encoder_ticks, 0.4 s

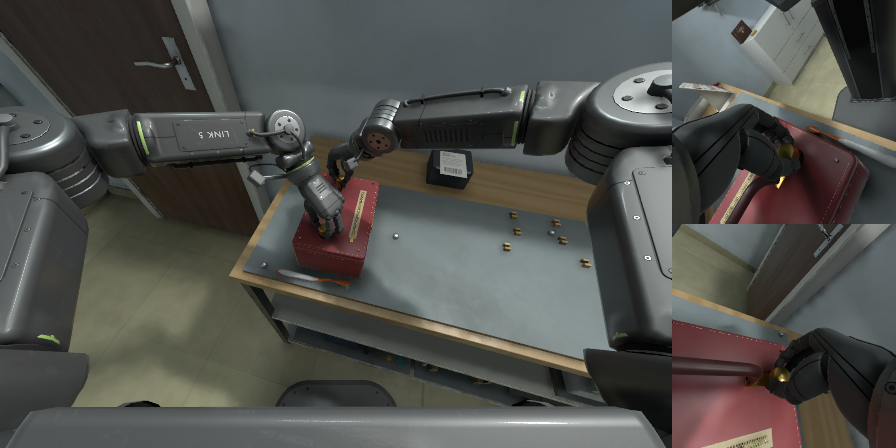R joints 106 23 -118 88 89 -35 27, 589 -12 900, 0 0 -100, 74 67 0, 17, tips 15 26 104, 20 54 105, 4 55 105, -8 35 47, -18 35 43. L joints 98 29 -105 94 -47 66 102, 434 27 899, 0 0 -100, 64 77 0, 18, tips 13 -24 105, 20 -53 105, 5 -55 106, -8 -36 47, -18 -35 43. Torso joints 644. Base. Head 0 52. Camera 129 1 1307, 61 0 -79, 0 -100 0
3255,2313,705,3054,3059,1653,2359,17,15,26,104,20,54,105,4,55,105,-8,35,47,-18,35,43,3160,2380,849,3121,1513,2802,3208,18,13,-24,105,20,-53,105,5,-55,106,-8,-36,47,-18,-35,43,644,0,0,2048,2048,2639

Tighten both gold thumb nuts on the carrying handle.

3126,2328,879,2917,3323,1524,1751,24,15,22,104,20,58,105,4,59,104,-8,35,48,-18,35,43,3237,2444,759,3254,1440,2558,3519,25,13,-21,105,20,-57,105,5,-59,105,-8,-35,47,-18,-35,43,645,0,0,2048,2048,2639
